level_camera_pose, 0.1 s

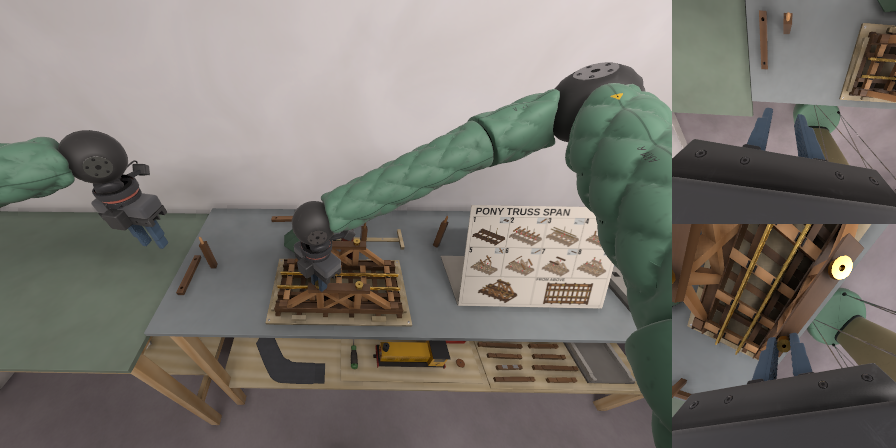R -41 568 384, 1 100 0, 71 0 -71, 18. L -409 436 405, 0 100 0, 98 0 -18, 32. Base. Head 1 43. Camera 1597, 0 69 73, 100 0 0
R490642346501600500571500429018 L398609351500600500598500482032 B500500500 E500500

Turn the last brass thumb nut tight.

R489642346500600500529500404000 E499500
